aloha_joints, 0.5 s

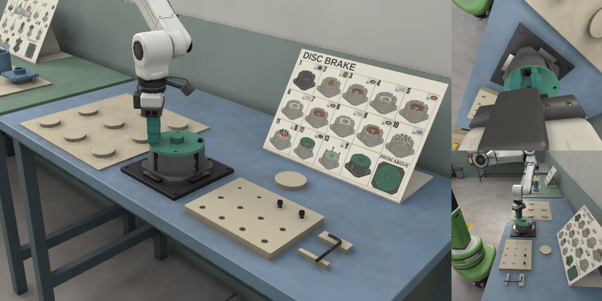R joints -26 96 130 121 -73 -53 126, 608 -114 95, 0 0 -100, 71 71 0, 20. Torso joints 566. Base. Camera -155 -1061 641, 66 61 -43, 69 -73 3
[-0.448, 1.677, 2.267, 2.114, -1.271, -0.926, 2.202, 0.21, 0.566, 0.000, 0.000, 0.000]

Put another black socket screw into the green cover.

[-0.450, 1.687, 2.217, 2.123, -1.310, -0.962, 2.083, 0.23, 0.566, 0.000, 0.000, 0.000]
